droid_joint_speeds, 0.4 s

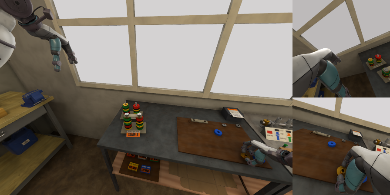R joints 85 88 -99 104 60 -23 56, 595 -547 25, 7 28 -96, 97 -25 0, 18, tips 25 30 134, 25 84 136, 9 54 81. L joints 93 63 -36 102 66 -104 34, 669 461 530, 0 0 -100, -99 -17 0, 119, tips 22 14 152, 30 -130 154, 6 -130 154. Torso joints 523. Base. Camera 173 9 661, 85 9 -52, 10 -99 0

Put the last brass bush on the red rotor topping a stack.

[0.34, -0.17, -0.13, 0.17, -0.20, -0.31, 0.33, 0.97, 0.000, 0.000, 0.000, 0.000, 0.000, 0.000, 0.000, 0.003, -0.003, 0.01, -0.01, 0.00, 0.00, 0.00, 0.00, 0.00, 0.00, 0.000, 0.000, 0.000, 0.000, 0.000, 0.000, 0.000, 0.000, 0.000, -0.001, 0.000, 0.000, 0.000]
